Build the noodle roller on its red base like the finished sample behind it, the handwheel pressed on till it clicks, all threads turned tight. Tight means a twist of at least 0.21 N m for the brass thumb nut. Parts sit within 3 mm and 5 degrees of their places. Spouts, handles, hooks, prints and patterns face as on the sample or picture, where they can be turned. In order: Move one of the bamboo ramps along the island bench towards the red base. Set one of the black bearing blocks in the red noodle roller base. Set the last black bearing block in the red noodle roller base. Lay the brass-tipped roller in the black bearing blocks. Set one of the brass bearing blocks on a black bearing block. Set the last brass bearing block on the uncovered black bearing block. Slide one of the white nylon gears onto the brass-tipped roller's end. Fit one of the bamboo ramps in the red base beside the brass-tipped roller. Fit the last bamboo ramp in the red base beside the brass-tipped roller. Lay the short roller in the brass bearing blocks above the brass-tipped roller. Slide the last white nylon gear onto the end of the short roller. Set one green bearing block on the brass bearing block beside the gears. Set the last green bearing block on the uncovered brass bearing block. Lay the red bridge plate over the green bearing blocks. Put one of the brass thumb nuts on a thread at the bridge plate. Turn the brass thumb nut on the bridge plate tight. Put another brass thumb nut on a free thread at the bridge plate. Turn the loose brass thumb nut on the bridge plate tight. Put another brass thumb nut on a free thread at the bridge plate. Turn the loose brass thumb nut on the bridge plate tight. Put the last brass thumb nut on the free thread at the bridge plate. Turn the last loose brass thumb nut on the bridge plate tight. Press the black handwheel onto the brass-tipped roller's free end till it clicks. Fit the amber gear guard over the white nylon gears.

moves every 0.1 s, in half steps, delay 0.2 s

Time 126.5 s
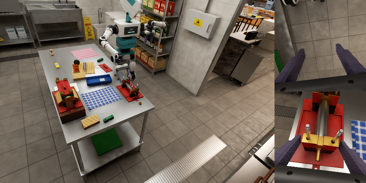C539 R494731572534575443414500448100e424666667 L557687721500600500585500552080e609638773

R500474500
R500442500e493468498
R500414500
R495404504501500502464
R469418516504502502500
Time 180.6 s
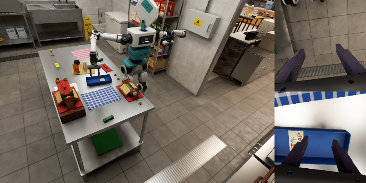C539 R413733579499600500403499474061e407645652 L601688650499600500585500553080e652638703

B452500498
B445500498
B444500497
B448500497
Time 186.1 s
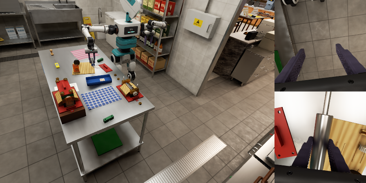C539 R397722641500600500405500468037e367651712 L557687721500600500586500552080e609638773

R591452458497494500500
R591456458497492500500
R593460458499492498500
R595466459499492498500e569516434
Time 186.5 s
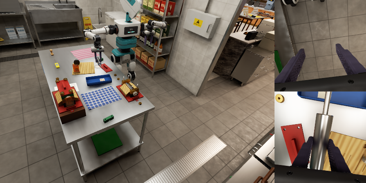C539 R419712630500600500408500462037e379661692 L557687721500600500586500552080e609638773

R596472458499492498500e576504435
R595476456497494500500
R595478456497492500500
R596482458499492498500
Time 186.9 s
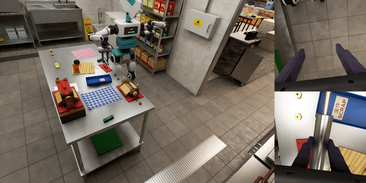C539 R440707621500600500410500457037e397663678 L557688721500600500586500552080e609638773

R596486458499492498500e590480460
R596488458497492500500e593472466
R592490459497492500500
R577490467
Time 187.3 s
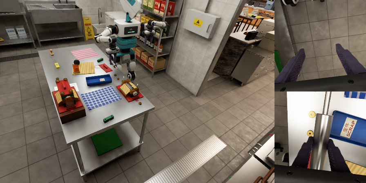C539 R461706611500600501412500452037e418660668 L557687721500600500586500552080e609638773

R557490474497496500500
R529492485
R507490496499498498500
hold
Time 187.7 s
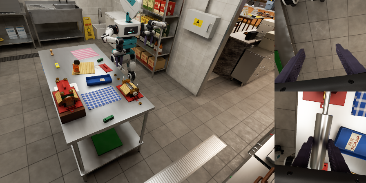C539 R474706605500600500414500449037e434657666 L558687721500600500586500552080e609638773

R498490501
hold
B501500500
B508500500
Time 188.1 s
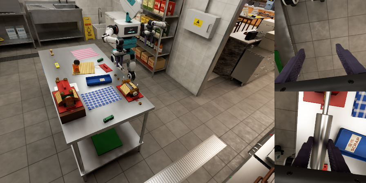C539 R474706605500600500414500449037e433657666 L557687721500600500586500552080e609638773

B519500500
B532500500
B544500500
B553500501
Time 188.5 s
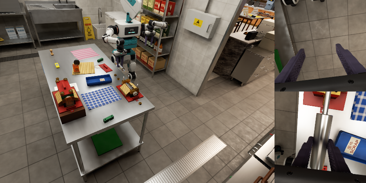C539 R476706601500600500414500449037e435657663 L560687717500600500586500552080e611638770

B558500501
B560500500
B560500500
B556500500
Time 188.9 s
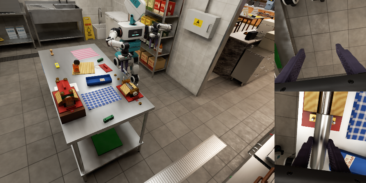C539 R489706580500600500414500448037e447657643 L573687696500600500585500552080e622638751

B549500500
B540500500
B529500501
B516500501
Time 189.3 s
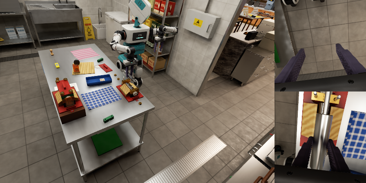C539 R503706557500600500414500448037e462657618 L586688673499600501585500552080e637638726

hold
hold
hold
hold
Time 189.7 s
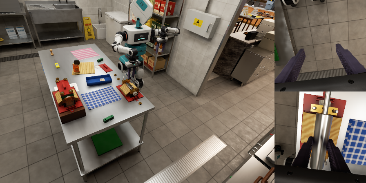C539 R505706554500600500414500448037e464657615 L588687670500600500585500552080e639638722

hold
hold
hold
R500516503
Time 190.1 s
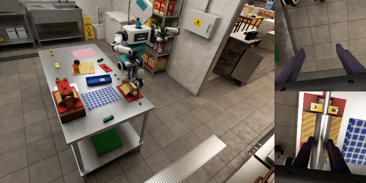C539 R505706554500600500414500448037e464657615 L588687670500600500585500552080e639638723

R500544500497500500500
R498556501
R498544501
R500522503
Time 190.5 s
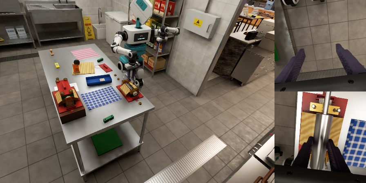C539 R505716554500600499414500448037e462662615 L588687670500600500585500552080e639638723

hold
hold
hold
hold
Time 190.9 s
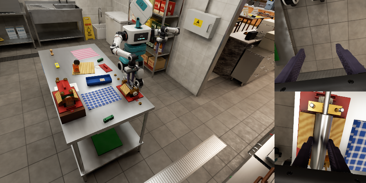C539 R505720554500600499414500448037e461664615 L588687670500600500585500552080e639638723

hold
R500488503
R501486504
hold
R500488503
hold
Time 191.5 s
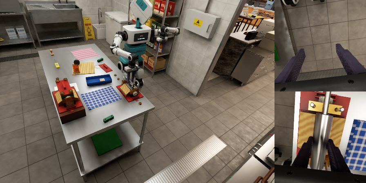C539 R505719554500600499414500448037e461664615 L588687670500600500585500552080e639638723

hold
R501494502
R500498500
R500500500
R500502500
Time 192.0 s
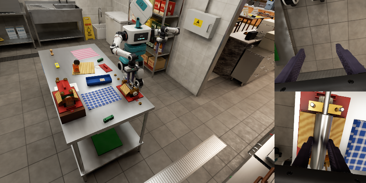C539 R505720554500600499414500448037e461664615 L588687670500600500585500552080e639638723

R500502500
R498502501
R500500503
R500500503
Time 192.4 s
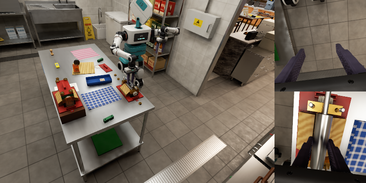C539 R505722554500600499414500448037e461665615 L588687670500600500585500552080e639638723

R501500502
R500502500
R500502500500500500500
R500500503
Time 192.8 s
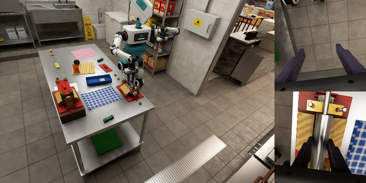C539 R505725554500600499414500448037e461666615 L588687670500600500585500552080e639638723

R500500503
R500500503
R500502503
R501500502
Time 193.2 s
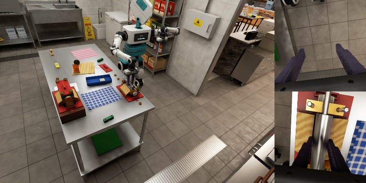C539 R504727554500600499414500448037e461667616 L588687670500600500585500552080e639638723

R500496500
hold
hold
R500492500
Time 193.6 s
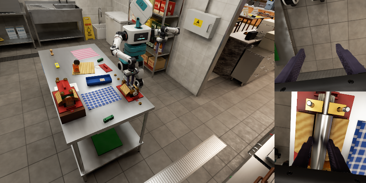C539 R504728554500600499414500448037e461667616 L588687670500600500585500552080e639638723

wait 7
R501498502500500500512
hold
hold
hold
hold
hold
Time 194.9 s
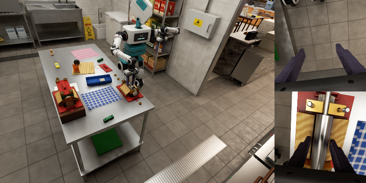C539 R505728554501600499414500448049e461667616 L588687671500600500585500552080e639638723

R497502500
hold
hold
hold
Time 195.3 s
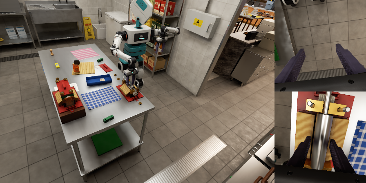C539 R505728554500600499414500448049e461667616 L588687671500600500585500552080e639638723

hold
R500502500
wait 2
R500496500
R500474500
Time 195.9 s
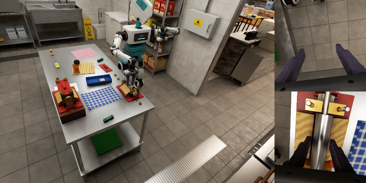C539 R504728554500600499414500448049e461668616 L588687671500600500585500552080e639638723

R494450502500500500515
R471434515500502500500
R446432529501504502500
R428436537503504500500
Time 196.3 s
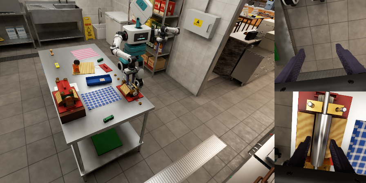C539 R504723554500600499414500448049e461665615 L588687670500600500585500552080e639638723

R421442540503504500500
R414452544504504502500
R411460547504506502500
R409468548504506502500e420482536
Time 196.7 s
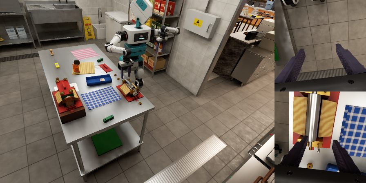C539 R490709561500600500413500451064e445661618 L588687671500600500585500552080e639638723

R408478549503504500500e418484543
R406488548502504499500e419492553
R406494548500506497500
R408496547497506497500
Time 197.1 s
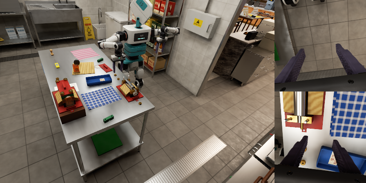C539 R470701572499600501411500454064e426658627 L588687671500600500585500552080e639638723

R406498545495504497500
R406500545495504497500
R405500546495506497500
R405500546496506498500
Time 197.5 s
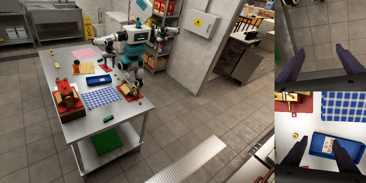C539 R449700582502600498409501458064e408657643 L588687671499600500585500552080e639638723

R406500548498504501500
R406500548501504504500
R405500549504506505500
R403500551510506505500
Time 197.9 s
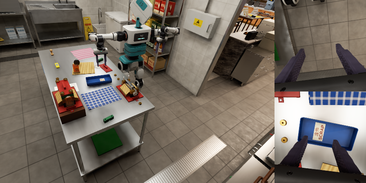C539 R427700592503600494408500461064e397654662 L588687671500600500585500552080e639638723

R403500551511506506500
R403502551510506505500e494460551
R403500551510504505500e497454548
R406496551508504506500e499468538
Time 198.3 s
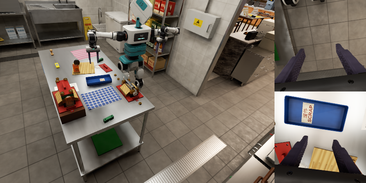C539 R404701605499600500406499465064e392649679 L588687670500600500585500552080e639638723

R406500551507506505500e502466536
R405502549508506503500e504470529
R405498549508504503500e503482521
R405500549507504502500e501494513
